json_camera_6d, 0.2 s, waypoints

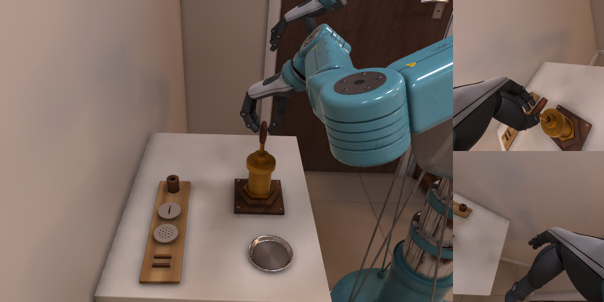R 179 -263 1007, -1 81 58, -90 -26 35, 96, tips 15 -13 123, 21 106 124, 4 106 125. L 82 -55 847, -2 82 58, 93 22 -29, 18, tips 16 -31 125, 24 -64 125, 7 -63 126. Base. Camera 657, 1 -81 -58
{"right": {"position": [0.179, -0.263, 1.007], "rotation": [-0.436, 0.518, -0.735, -0.900, -0.261, 0.350], "gripper": 0.096, "thumb": [0.015, -0.013, 0.123], "index": [0.021, 0.106, 0.124], "middle": [0.004, 0.106, 0.125]}, "left": {"position": [0.082, -0.055, 0.847], "rotation": [0.361, -0.534, 0.765, 0.932, 0.222, -0.285], "gripper": 0.018, "thumb": [0.016, -0.031, 0.125], "index": [0.024, -0.064, 0.125], "middle": [0.007, -0.063, 0.126]}, "base": [0.000, 0.000, 0.000]}

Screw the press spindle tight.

{"right": {"position": [0.179, -0.263, 1.007], "rotation": [-0.436, 0.518, -0.736, -0.900, -0.261, 0.350], "gripper": 0.096, "thumb": [0.015, -0.012, 0.123], "index": [0.021, 0.106, 0.124], "middle": [0.004, 0.106, 0.125]}, "left": {"position": [0.081, -0.047, 0.853], "rotation": [0.218, -0.552, 0.805, 0.976, 0.142, -0.167], "gripper": 0.000, "thumb": [0.015, -0.035, 0.125], "index": [0.024, -0.060, 0.125], "middle": [0.007, -0.057, 0.126]}, "base": [0.000, 0.000, 0.000]}
